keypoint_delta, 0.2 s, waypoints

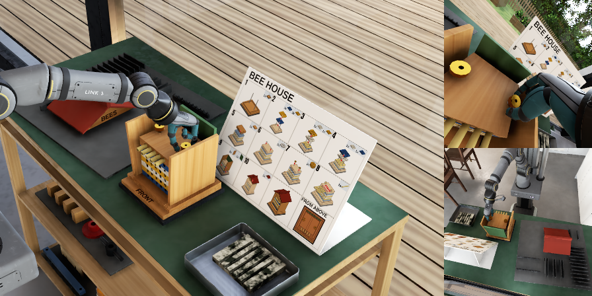R -83 960 1277, -2 100 -1, 90 2 44, 17, tips 11 20 104, 14 61 106, 6 38 53. Base. Camera 1131, 0 60 80, 100 -1 0

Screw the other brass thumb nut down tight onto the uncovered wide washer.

R501498500513501483489500521t501499500i499499499m500499505 B500500500
